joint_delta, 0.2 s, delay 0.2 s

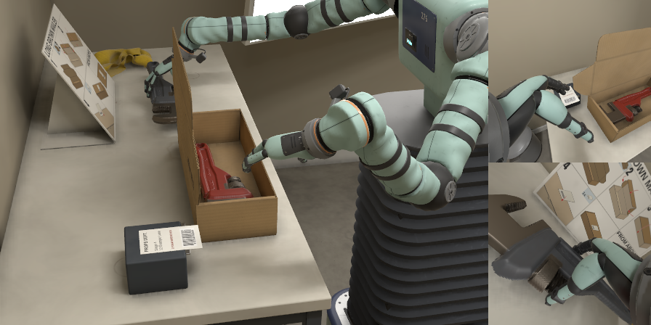R joints 48 45 -20 52 69 -62 15, 652 -425 49, 1 0 -100, 100 1 1, 81, tips 13 -11 103, 18 91 103, 3 90 104. L joints 36 33 35 96 110 -132 63, 508 374 248, 0 -64 -77, -100 0 0, 81, tips 13 10 103, 18 -89 104, 3 -90 105. Torso joints 260. Base. Camera 737 1371 818, -15 -86 -49, -98 17 0

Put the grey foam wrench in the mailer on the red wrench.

R400607532796546345717493t501533502i499474505m500489501 B500500500
